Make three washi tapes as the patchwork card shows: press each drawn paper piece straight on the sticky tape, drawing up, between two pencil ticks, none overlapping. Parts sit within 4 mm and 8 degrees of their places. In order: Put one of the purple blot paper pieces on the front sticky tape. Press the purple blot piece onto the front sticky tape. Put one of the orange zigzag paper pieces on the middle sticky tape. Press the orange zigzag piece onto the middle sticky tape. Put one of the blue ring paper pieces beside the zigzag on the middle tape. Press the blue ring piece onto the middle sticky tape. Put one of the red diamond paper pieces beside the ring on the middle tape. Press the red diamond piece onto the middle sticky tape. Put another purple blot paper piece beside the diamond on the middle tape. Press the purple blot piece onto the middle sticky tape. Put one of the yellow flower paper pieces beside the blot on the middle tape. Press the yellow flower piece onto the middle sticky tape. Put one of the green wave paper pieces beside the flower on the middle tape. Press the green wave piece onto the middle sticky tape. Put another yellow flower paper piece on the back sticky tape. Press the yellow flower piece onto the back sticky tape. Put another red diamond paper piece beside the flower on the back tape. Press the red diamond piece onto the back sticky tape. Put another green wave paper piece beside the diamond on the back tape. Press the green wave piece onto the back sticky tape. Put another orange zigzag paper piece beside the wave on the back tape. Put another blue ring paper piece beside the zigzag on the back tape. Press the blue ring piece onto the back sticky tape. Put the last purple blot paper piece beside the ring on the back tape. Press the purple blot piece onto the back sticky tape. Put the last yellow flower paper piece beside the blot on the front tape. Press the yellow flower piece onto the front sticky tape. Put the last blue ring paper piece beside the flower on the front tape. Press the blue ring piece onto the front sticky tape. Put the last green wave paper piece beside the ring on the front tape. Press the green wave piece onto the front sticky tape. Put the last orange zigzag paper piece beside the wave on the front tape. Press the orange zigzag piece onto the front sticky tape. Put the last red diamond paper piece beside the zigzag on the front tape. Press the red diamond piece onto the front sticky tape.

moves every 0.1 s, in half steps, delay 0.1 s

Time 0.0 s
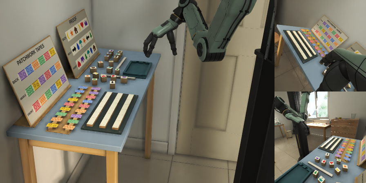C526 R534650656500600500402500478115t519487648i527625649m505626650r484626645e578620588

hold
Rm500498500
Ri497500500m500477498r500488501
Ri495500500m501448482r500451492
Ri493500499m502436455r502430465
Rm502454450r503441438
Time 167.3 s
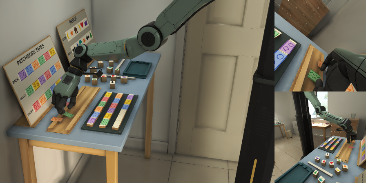C526 R427692584483598504457496410015t522532629i523580630m508552590r487549580e518605578

R503514499
R504528498
R504524498
R500512500
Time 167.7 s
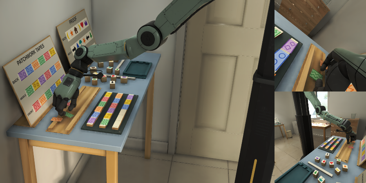C526 R428695584483598504457496410015t522532629i523580630m508552590r487549580e517604578

hold
R500502500
R500502500500498500500
hold
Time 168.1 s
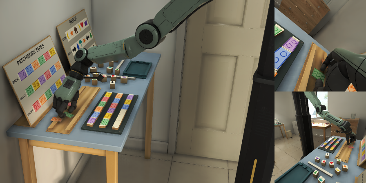C526 R428697584483598504457496410015t522532629i523580630m508552590r487549580e516603579

hold
hold
Rt500503500i500497500
Rt500505500i501495500
hold
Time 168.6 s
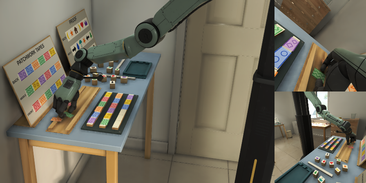C526 R428697584483598503458496409013t522533629i523579631m508552590r487549580e515602579

Rt500503500i501495500
Rt500498500i500499500
Rt500498499i500499499m500500498r500500498
Rt500500499i500498499m500500496r500500497
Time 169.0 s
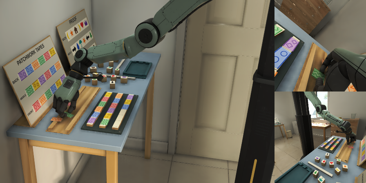C526 R428697583483598503458496410009t522535629i524575631m508552590r487549580e515602579

Rr500500496
Rm500500497
Rt500501500m500500498r500501498
Rm500500498
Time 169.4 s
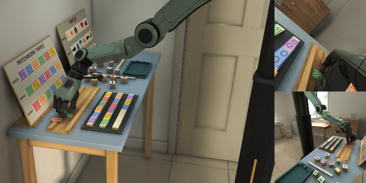C526 R428697584483598503458496410009t522535628i524574630m508552585r487549575e515602579

hold
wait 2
R500498500
R500494500
R503488499500502500500
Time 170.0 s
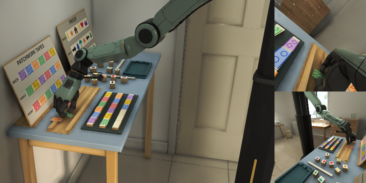C526 R428697584483598503458496410009t522535628i524574630m508552584r487550575e515602579

R510482499500506500500
R517474499498510499500
R523472501498514499500
R534478503497522498500
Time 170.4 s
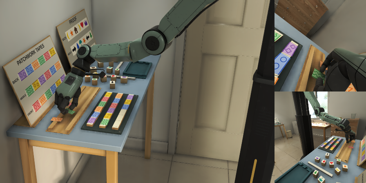C526 R430692584483599504453496412009t522535628i524574630m508552584r487550575e522608576

R544484502497528498500
R548486503497530498500
R559488505495536497500
R569492504496542495500
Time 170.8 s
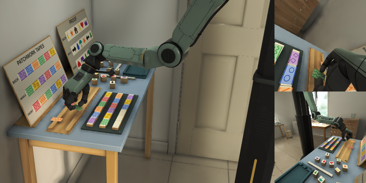C526 R440688584486599505435494424009t522535628i524574630m508552584r487550575e537618570

R574496503496546495500
R582498506494552494500
R591500507494558494500
R597504506494562494500
